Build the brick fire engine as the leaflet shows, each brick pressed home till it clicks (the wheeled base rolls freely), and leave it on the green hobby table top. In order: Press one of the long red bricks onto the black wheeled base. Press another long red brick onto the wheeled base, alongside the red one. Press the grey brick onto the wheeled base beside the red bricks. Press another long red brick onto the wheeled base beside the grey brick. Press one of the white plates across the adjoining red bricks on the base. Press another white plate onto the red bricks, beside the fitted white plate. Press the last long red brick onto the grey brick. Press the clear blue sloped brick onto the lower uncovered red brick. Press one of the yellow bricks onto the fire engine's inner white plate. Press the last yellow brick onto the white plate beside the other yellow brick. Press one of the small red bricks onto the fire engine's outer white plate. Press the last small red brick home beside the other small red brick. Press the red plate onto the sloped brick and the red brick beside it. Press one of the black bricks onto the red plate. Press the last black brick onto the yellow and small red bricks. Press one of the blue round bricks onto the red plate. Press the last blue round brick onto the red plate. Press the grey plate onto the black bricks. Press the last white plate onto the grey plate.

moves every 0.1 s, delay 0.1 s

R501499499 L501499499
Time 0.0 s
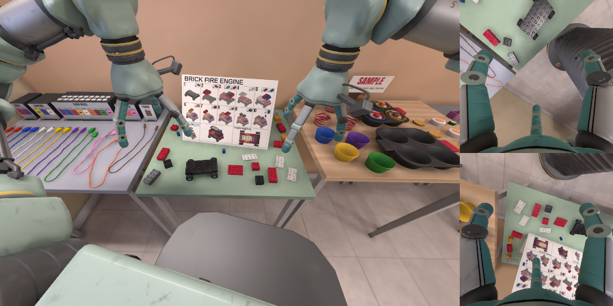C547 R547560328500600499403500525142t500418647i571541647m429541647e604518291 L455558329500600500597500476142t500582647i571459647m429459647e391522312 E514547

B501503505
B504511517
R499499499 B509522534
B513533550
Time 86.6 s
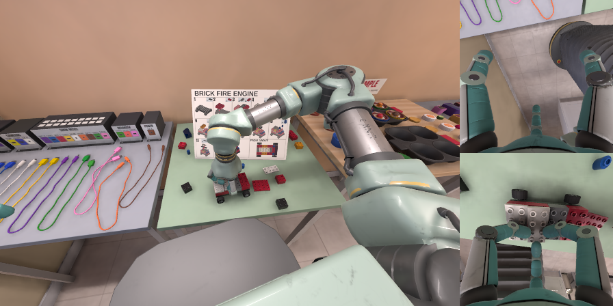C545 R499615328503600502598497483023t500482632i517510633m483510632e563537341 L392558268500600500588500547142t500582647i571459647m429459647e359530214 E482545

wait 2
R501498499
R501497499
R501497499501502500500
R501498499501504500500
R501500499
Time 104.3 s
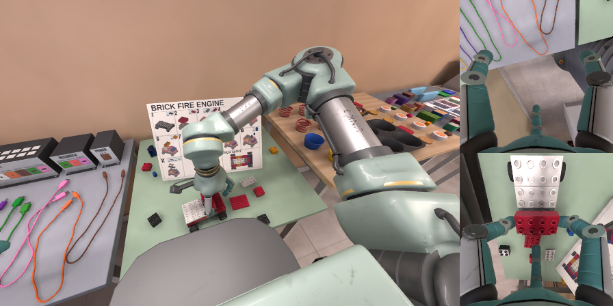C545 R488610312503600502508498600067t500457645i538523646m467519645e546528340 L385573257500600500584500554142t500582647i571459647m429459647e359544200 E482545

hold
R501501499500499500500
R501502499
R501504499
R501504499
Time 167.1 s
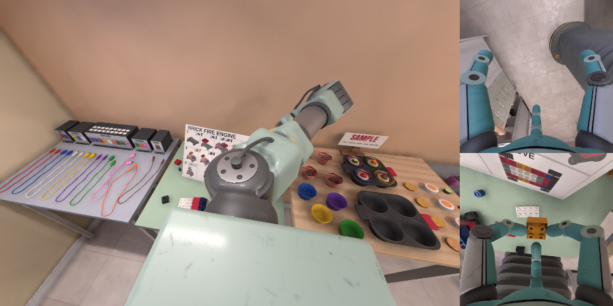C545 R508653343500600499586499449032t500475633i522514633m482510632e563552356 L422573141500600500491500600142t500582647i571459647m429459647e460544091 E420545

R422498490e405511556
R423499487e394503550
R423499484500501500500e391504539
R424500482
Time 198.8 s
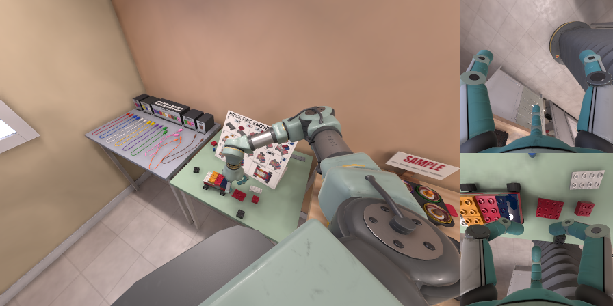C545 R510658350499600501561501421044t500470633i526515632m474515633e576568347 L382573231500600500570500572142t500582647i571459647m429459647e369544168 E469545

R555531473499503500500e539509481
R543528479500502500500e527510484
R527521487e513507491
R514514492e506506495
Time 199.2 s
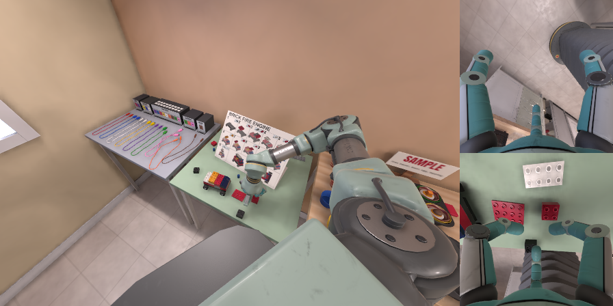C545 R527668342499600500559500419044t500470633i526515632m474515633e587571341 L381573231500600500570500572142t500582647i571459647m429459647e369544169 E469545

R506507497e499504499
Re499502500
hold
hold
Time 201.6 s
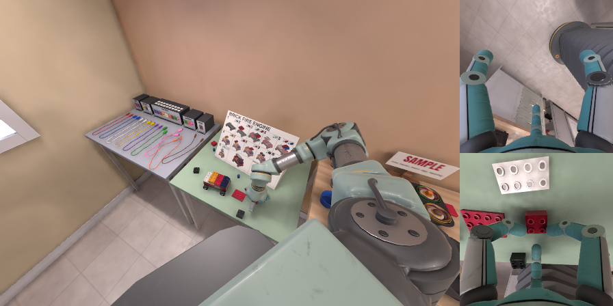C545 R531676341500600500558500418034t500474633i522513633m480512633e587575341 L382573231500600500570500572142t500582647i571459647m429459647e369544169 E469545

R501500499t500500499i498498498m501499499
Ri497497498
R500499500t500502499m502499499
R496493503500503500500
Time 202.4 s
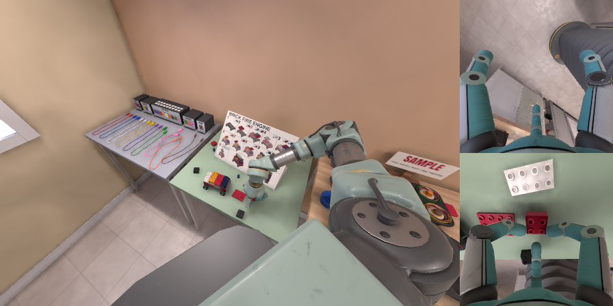C545 R525669345500600500544500410032t500474633i521513632m482510632e584573343 L381573231500600500570500572142t500582647i571459647m429459647e369544169 E469545

R445451531500538500500
R441458534500542500500
R440468535500543500500e449496517
R439482535500543501500e444503514
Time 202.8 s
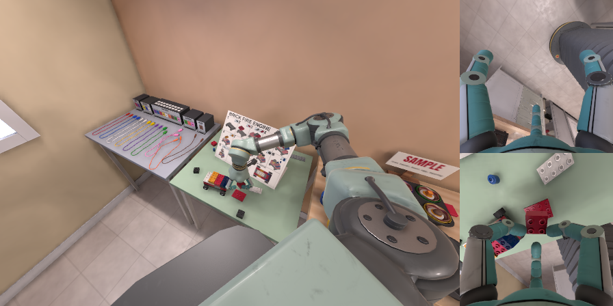C545 R506655356501600500499500400032t500474633i521513632m482510632e570570348 L382573231500600500570500572142t500582647i571459647m429459647e369544169 E469545

R439491535500543501500e439507511
R440497534500543500500
R441499534500542500500
R445499531501539500500
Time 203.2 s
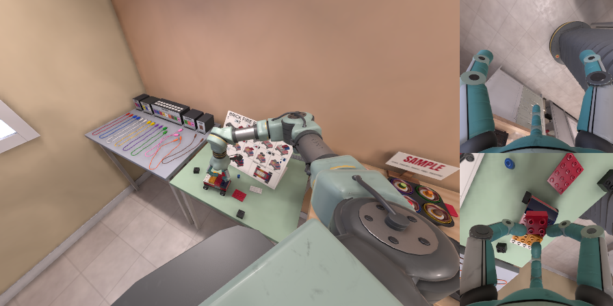C545 R485653368500600499451499413032t500474633i521513632m482510632e550573351 L382573231500600500570500572142t500582647i571459647m429459647e369544168 E469545

R452500528501535500500
R464502521501526500500
R477504514501518500500i498496499
R489504507501509501500
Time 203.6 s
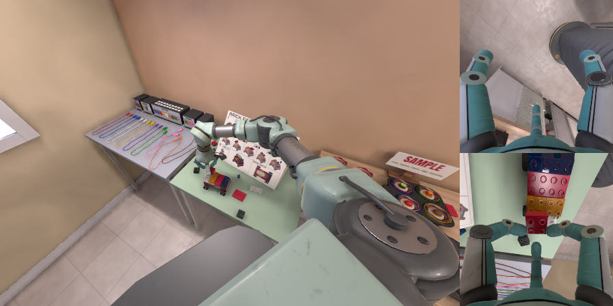C545 R471654376501600499425500434032t500474633i521513633m482510632e533576350 L382573230500600500570500572142t500582647i571459647m429459647e370544168 E469545

R497503503501504501500
hold
hold
hold
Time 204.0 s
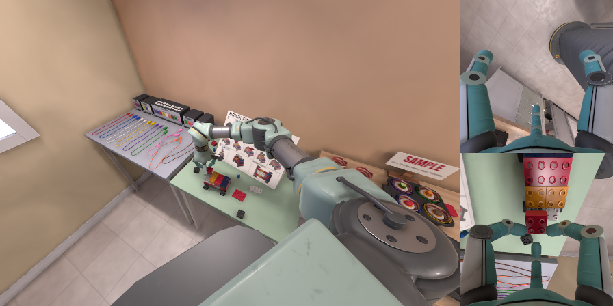C545 R469655377500600500422500437032t500474633i522513633m482510632e532577349 L382573230500600500570500572142t500582647i571459647m429459647e370544168 E469545

R501499499
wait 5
R502498500
hold
hold
R502499500
hold
hold
R502501499
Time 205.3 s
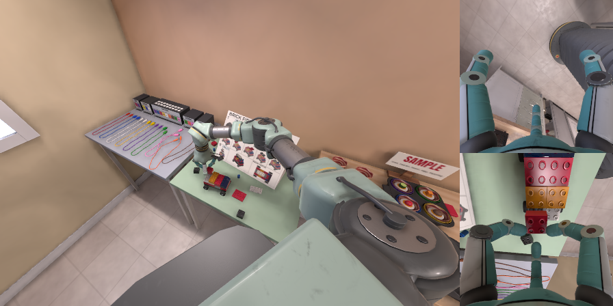C545 R469655377500600500422500437032t500474633i522513633m482510632e532577349 L382573230500600500570500572142t500582647i571459647m429459647e370544168 E469545

R502503500
R502507500500501500500
R501510500
R501510500
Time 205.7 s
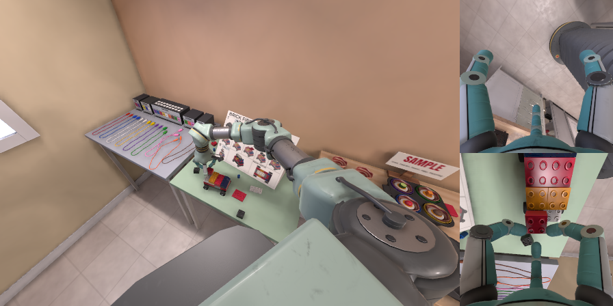C545 R470657377500600500422500438032t500474633i522513633m482510632e531578349 L382573230500600500570500572142t500582647i571459647m429459647e370544168 E469545

R501508499
R502505499
R502503499
R502502499
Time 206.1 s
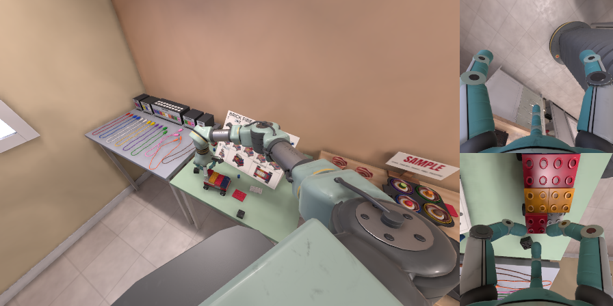C545 R470660377500600500422500438032t500474633i522513633m482510632e531579348 L382573230500600500570500572142t500582647i571459647m429459647e370544168 E469545

R501502499
R501501499
hold
hold
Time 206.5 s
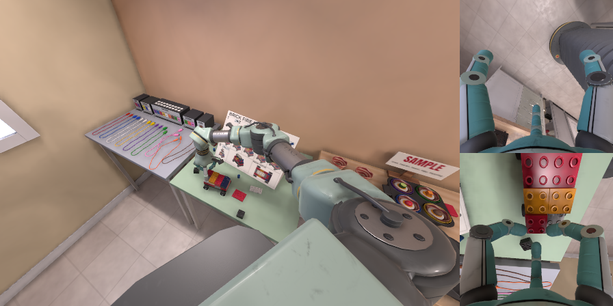C545 R470661377500600500422500438032t500474633i522513633m482510632e531580348 L382573230500600500570500572142t500582647i571459647m429459647e370544168 E469545

hold
hold
Rt500501499i499498499
Rt500499500i499500500
Rt500498500i501501500m499501500
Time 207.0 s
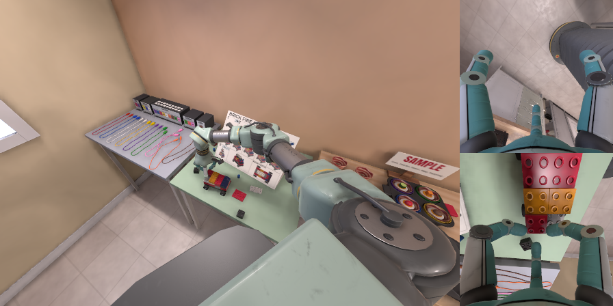C545 R470661377500600500422500438032t500474633i522513633m482510632e531580348 L382573230500600500570500572142t500582647i571459647m429459647e370544168 E469545

Rt500497500i503502500m497502500
Ri504502500
Ri502501500m495503501
hold
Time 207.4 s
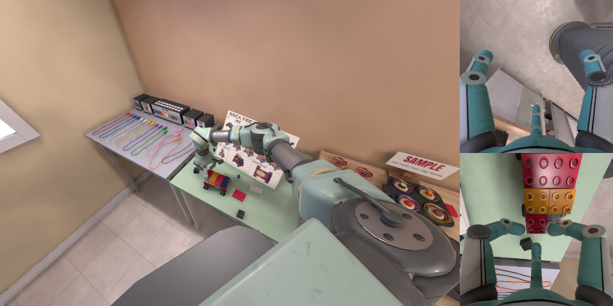C545 R470661377500600500422500438038t500471633i524515633m480512632e531580348 L382573230500600500570500572142t500582647i571459647m429459647e370544168 E469545

Rt500501500i500499500m497502501
R501497499
R502495499
R502492500
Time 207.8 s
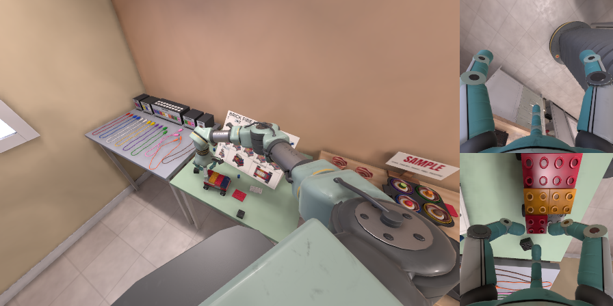C545 R470661377500600500422500438040t500472633i525514633m477514633e531580348 L382573230500600500570500572142t500582647i571459647m429459647e370544168 E469545

R502491500
R502492499t500509500i492496500m507496500
R503495498t500513500i489494500m510494500
R505497498i489494500m511494500
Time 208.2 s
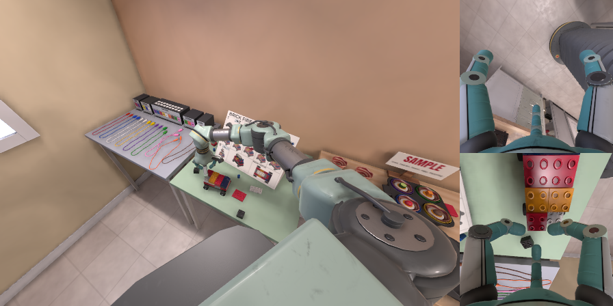C545 R470658377500600500422500438032t500477633i521512633m479512633e532578349 L382573230500600500570500572142t500582647i571459647m429459647e370544168 E469545

R507498497t500509499i493496499m509495499
R509499497t500501499i495497499m505497499
R511499496t500502500i496498500m503498500
R511499495t500500499i498499499m501499499
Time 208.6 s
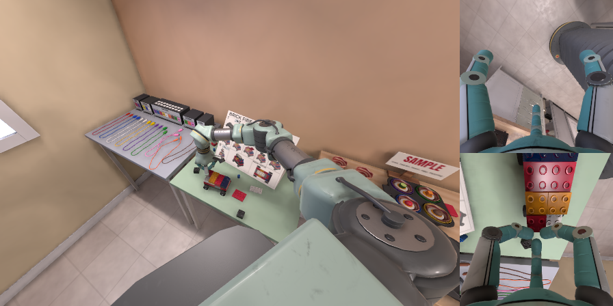C545 R472658376500600500422500438011t500486632i512507633m489506632e534578349 L382573230500600500570500572142t500582647i571459647m429459647e370544168 E469545

R511499495t500505497i494496495m506496495
R509499496t500501499i498499498m502499499
R507499497t500504498i494497497m505497497
R505500498t500500502i502501503m498502503
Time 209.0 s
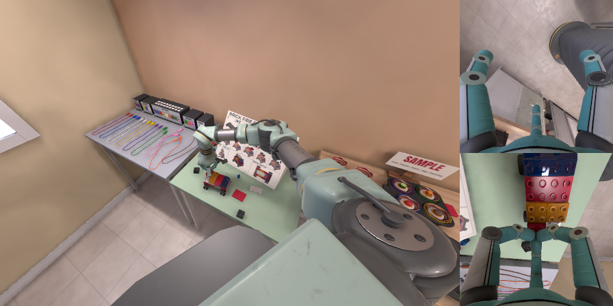C545 R475658375500600500422500438003t500489631i508504630m493504630e538578350 L382573230500600500570500572142t500582647i571459647m429459647e370544168 E469545

R504502499t500501500i499499500m501500500
R503505499t500499502i502501502m498502502
R502509499
R501513499
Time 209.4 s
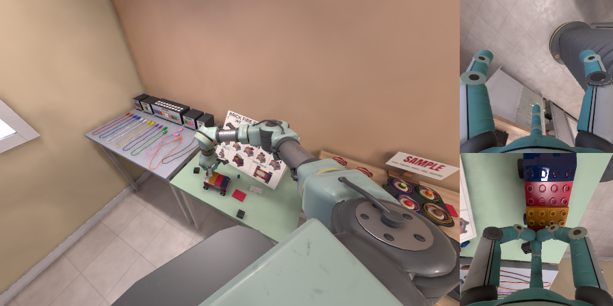C545 R476659375500600500422500438003t500490632i508504631m492505631e538579349 L382573230500600500570500572142t500582647i571459647m429459647e370544168 E469545

R501517499i502501501m498501501
R502519499i502501502m498501502
R503519499t500498503
R504519498t500497503
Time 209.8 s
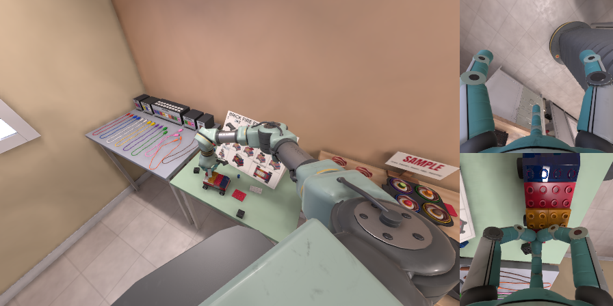C545 R474661377499600501422500438003t500491630i508505630m492505630e537580350 L382573231500600500570500572142t500582647i571459647m429459647e369544170 E469545

Rt500499501i499499501m501499500
R505519497t500501500i497498499m504497498
Rt500504500i495497498m506496497
Rt500504500i494496498m507495497
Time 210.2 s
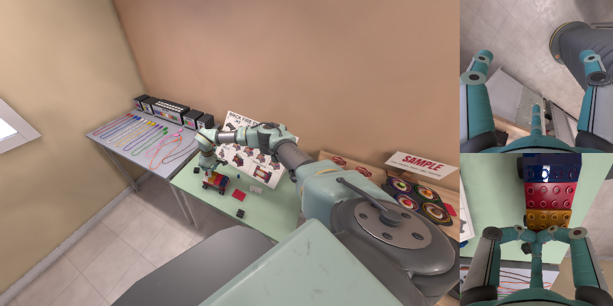C545 R474661377499600501422500438000t500492627i506504627m493504628e536581350 L382573232500600500570500572142t500582647i571459647m429459647e369544170 E469545

Rt500505500i492495497m508495496
hold
hold
Ri493496497
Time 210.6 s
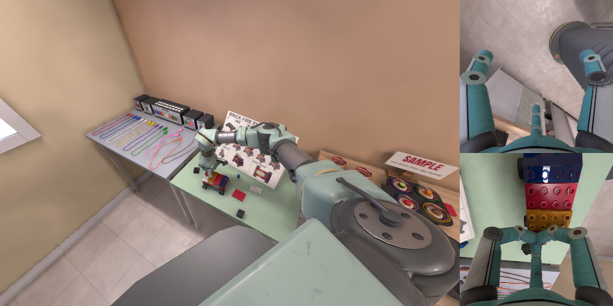C545 R474661377499600501422500438000t500492627i506504627m493504628e536581350 L382573231500600500570500572142t500582647i571459647m429459647e369544170 E469545

Rt500504500
R505512496i493496498m507496497
R505505496
R504501497
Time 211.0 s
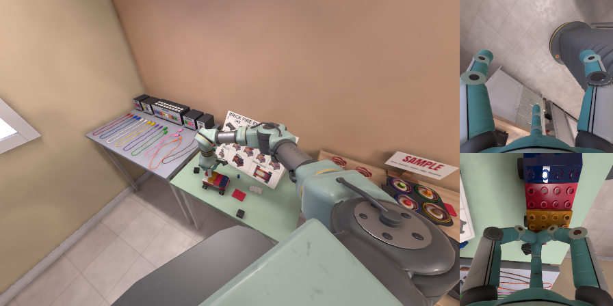C545 R475661377499600501422500438000t500492628i506504627m493504628e536580350 L382573231500600500570500572142t500582647i571459647m429459647e369544170 E469545

R503499497t500503500i494497498
R502496497i495497498m505497497
R503491497t500499501i499500500m501500499
R502485498t500490503i509505503m492505502
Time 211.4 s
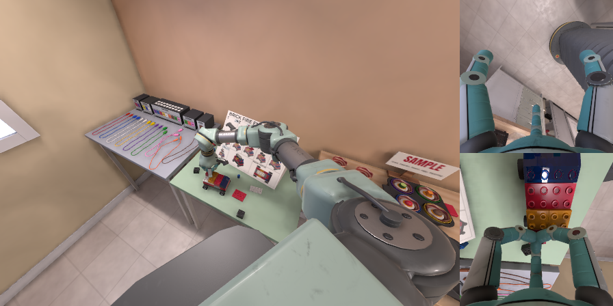C545 R475661375500600500422500438000t500492629i506503629m493503630e538579349 L382573231500600500570500572142t500582647i571459647m429459647e370544168 E469545

R501481499t500481503i518511503m482511502
R500475500t500480503i518511502m482511502
R500466500t500487502
R499457501501500501500i506503501
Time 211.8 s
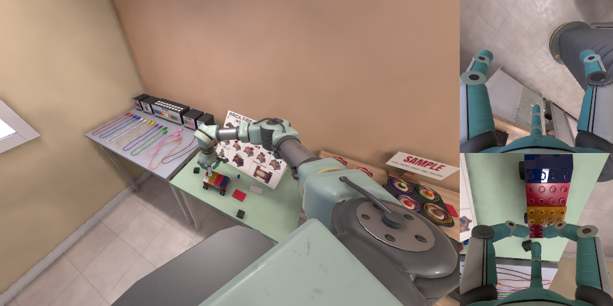C545 R475654375500600500422500438037t500473633i522513632m477513632e539575351 L382573230500600500570500572142t500582647i571459647m429459647e370544168 E469545

R499452501
R500457501t500500499
R501468501
R501481500
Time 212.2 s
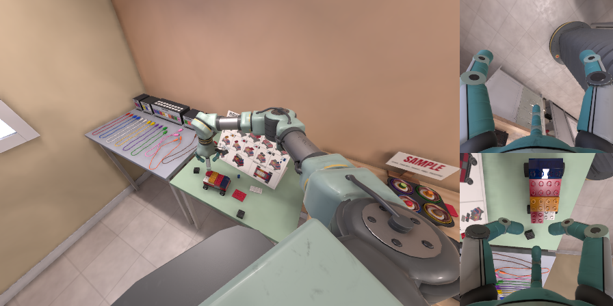C545 R475640375499600501422500438044t500469633i526515633m474515632e541567352 L382573230500600500570500572142t500582647i571459647m429459647e370544168 E469545

R501490500
hold
hold
hold
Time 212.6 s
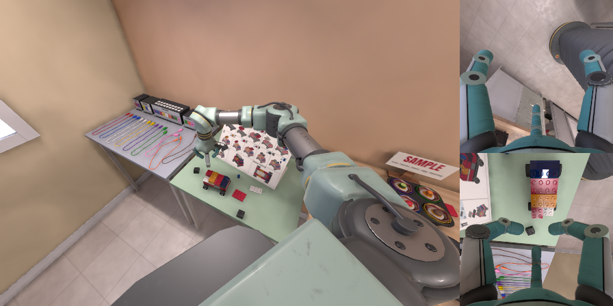C545 R475636376499600501422500438044t500470633i526515633m474515632e541565353 L382573230500600500570500572142t500582647i571459647m429459647e370544168 E469545

hold
B503502498
B508507495
B515512490
B521518487
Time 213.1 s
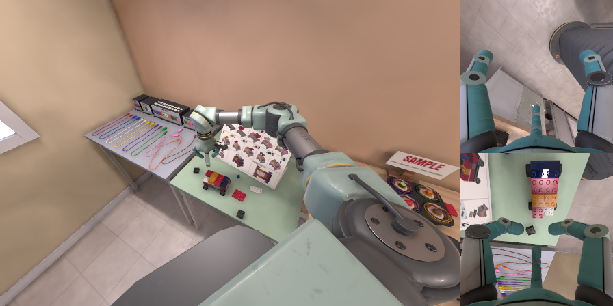C545 R474636376499600501422500438044t500470633i526515633m474515632e539565353 L381572231499600500570500572142t500582647i571459647m429459647e366544170 E469545

B527522483
B532527479
B537531475
B542535473
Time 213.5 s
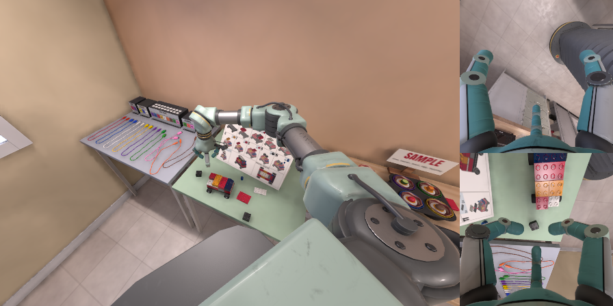C545 R474637376499600501422500438044t500470633i526515633m474515632e539566353 L381573231500600500570500572142t500582647i571459647m429459647e366544171 E469545

B547538470
B551541468
B554544465
B556546464
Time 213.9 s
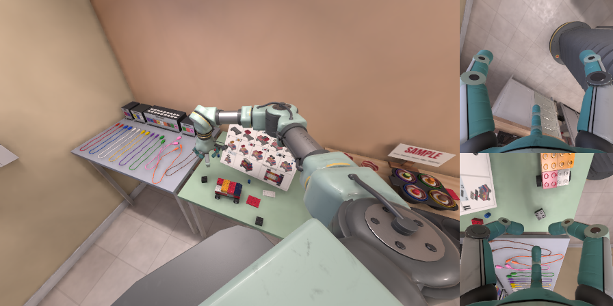C545 R474636376499600501422500438044t500470633i526515633m474515632e538565354 L381573231500600500570500572142t500582647i571459647m429459647e365544172 E469545

B559547462
B560549462
B561549461
B561549461
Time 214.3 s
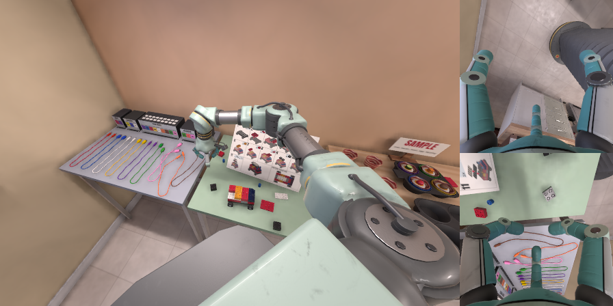C545 R474636376499600501422500438044t500470633i526515633m474515632e539565354 L382573231500600500570500572142t500582647i571459647m429459647e365544172 E469545

B560548461
B559548462
B557546464
B554544465
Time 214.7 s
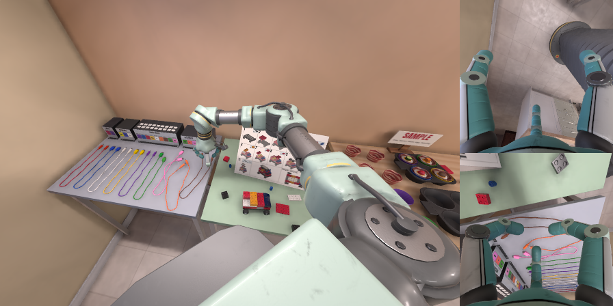C545 R475636376499600501422500438044t500470633i526515633m474515632e540565353 L382573231500600500570500572142t500582647i571459647m429459647e366544171 E469545

B550541467
B547538470
B543534473
B537531476
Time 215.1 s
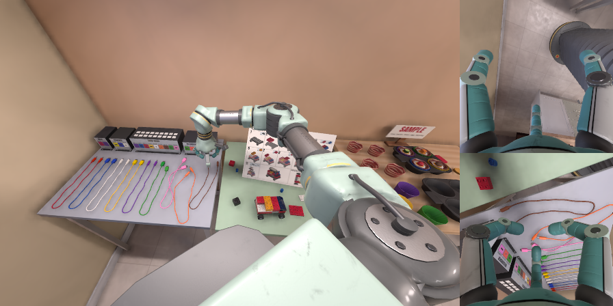C545 R475636376499600501422500438044t500470633i526515633m474515632e541565353 L382573230500600500570500572142t500582647i571459647m429459647e367544171 E469545

B532527479
B526522483
B521517487
B514512491
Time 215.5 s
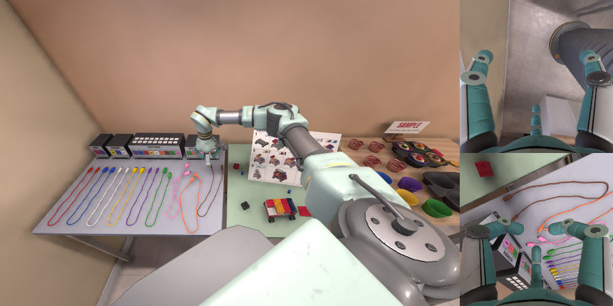C546 R475636375500600501422500438044t500470633i526515633m474515632e542565352 L383573230500600500570500572142t500582647i571459647m429459647e370544169 E469545

B508507494
hold
hold
hold
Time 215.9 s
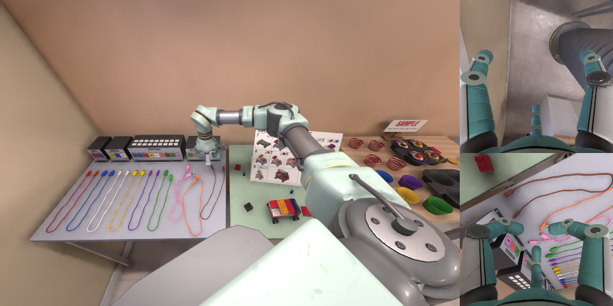C546 R475636375499600501422500438044t500470633i526515633m474515632e543565352 L383573230500600500570500572142t500582647i571459647m429459647e370544168 E469545

hold
hold
R500499505500496500500t500505500i497498500m503498501
R502499511500490500500t500506500i495498500m504498501
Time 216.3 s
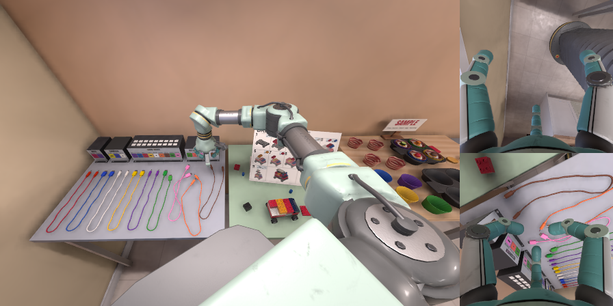C545 R474636376499600501422500438044t500470633i526515633m474515632e541565353 L382573231500600500570500572142t500582647i571459647m429459647e369544168 E469545

R506501523500479500500m504497500
R509505533500469500500t500501499i497499499m502498499
R514512544500459500500t500504497i493496496m507496496
R520519549500453500500t500500499i498498499m503499499
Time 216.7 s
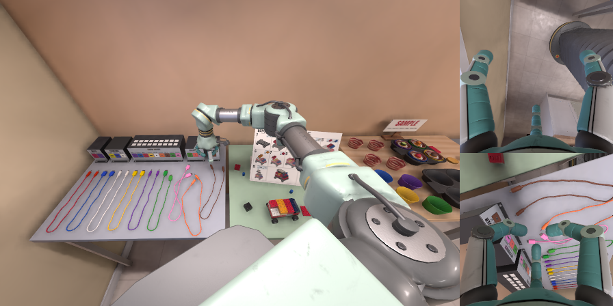C545 R476637384499600500440500420034t500475632i521512632m478512632e538565353 L382573230500600500570500572142t500582647i571459647m429459647e370544168 E469545

R530528547500449500500t500503499i495497498m506497498
R539535541501447500500t500499502i503502502m498501502
R549540529501447500500i503502502
R555542517501447500500
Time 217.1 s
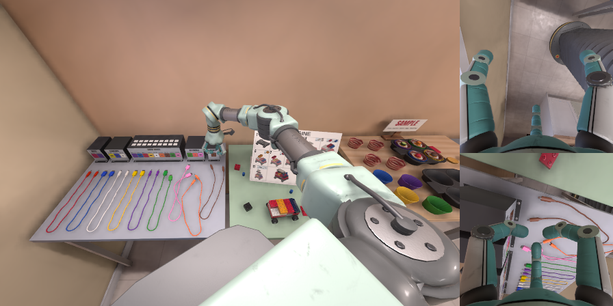C545 R486647399499600499493499400028t500477632i518511631m482511632e535570351 L382573230500600500570500572142t500582647i571459647m429459647e370544168 E469545

R558542504501448500500
R557541495501450500500
R547536490501457500500 L502498499
R537530489501466500500
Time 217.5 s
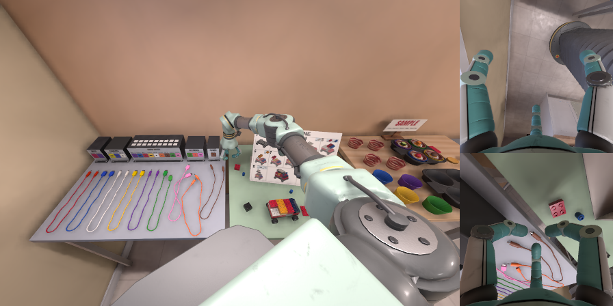C545 R504662401500600499551500414031t500476633i520512633m480512633e547576350 L382573230500600500570500572142t500582647i571459647m429459647e369544168 E469545

R523520492501478500500
R513513494500488500500
hold
R502502498
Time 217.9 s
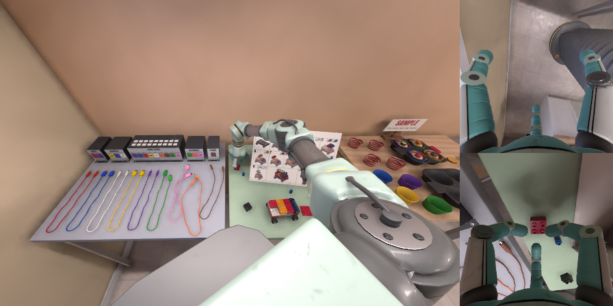C545 R512669399500600500571500430031t500476633i520512633m479512633e552579349 L382573230500600500570500572142t500582647i571459647m429459647e369544168 E469545

hold
R501499499
hold
hold
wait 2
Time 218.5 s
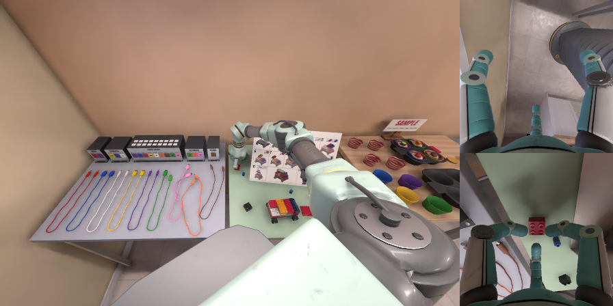C545 R512670399500600500571500430031t500476633i520512633m479512633e552579349 L382573230500600500570500572142t500582647i571459647m429459647e369544168 E469545

R500498498
hold
hold
R501499499
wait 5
R501501498
R501504497
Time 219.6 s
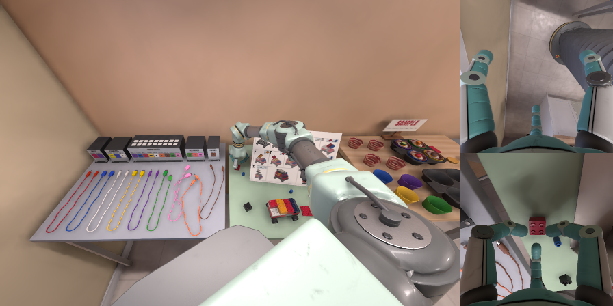C545 R512670399500600500571500430031t500476633i520512633m479512633e552579349 L382573230500600500570500572142t500582647i571459647m429459647e369544168 E469545

R502509497
R502512497501499500500
R502512498
R501509498t500505500i496498500m504498500
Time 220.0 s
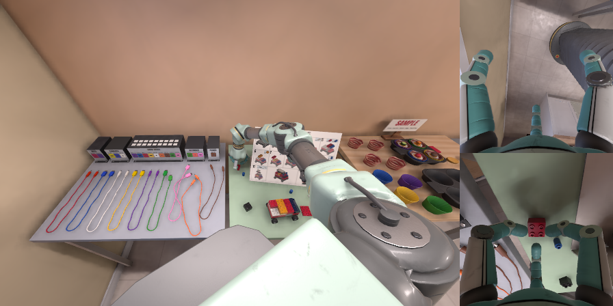C545 R512673398500600500572500430031t500476633i520512633m479512633e551582349 L382573230500600500570500572142t500582647i571459647m429459647e369544168 E469545

R501505499500500500500t500513500i490494500m510494500
Rt500509500i492495500m508495500
Rt500501498i498497498m501499498
Rm501500496
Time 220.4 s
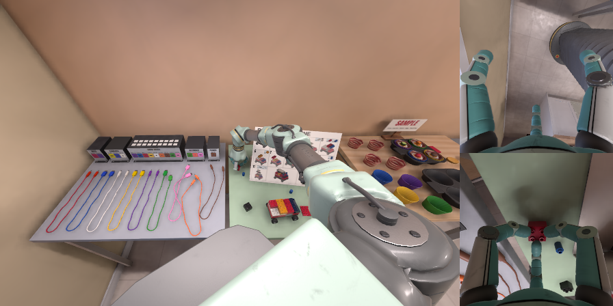C545 R512675398500600501572500430023t500481635i517512635m484509634e550582349 L382573230500600500570500572142t500582647i571459647m429459647e369544169 E469545

Ri498497496m500500497
R500499498
R496493494500499500500
R492485488500498500500
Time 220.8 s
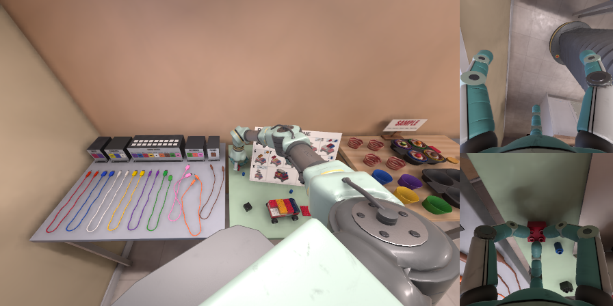C545 R512675398500600500572500430023t500480632i517511632m484509631e550582348 L382573230500600500570500572142t500582647i571459647m429459647e369544168 E469545

R486472479500496500500
R485460471500495500500i499499500
R490452460500493500500i499500500
R501451452500492500500t500501500
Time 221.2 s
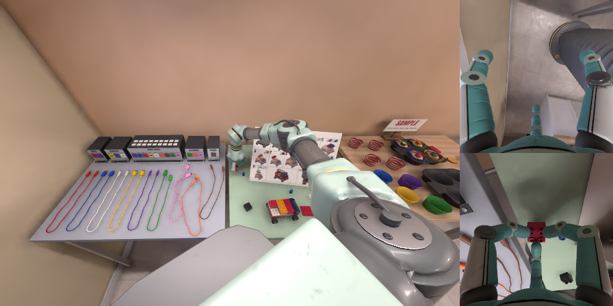C545 R507666391500600500575500434023t500480632i517510632m484509631e557574350 L382573230500600500570500572142t500582647i571459647m429459647e369544168 E469545

R518459443499491500500
R532469438499490500500t500502500i498499500m503498499
R543482435499490500500t500502499i498499499
R548492434499490500500i497499499
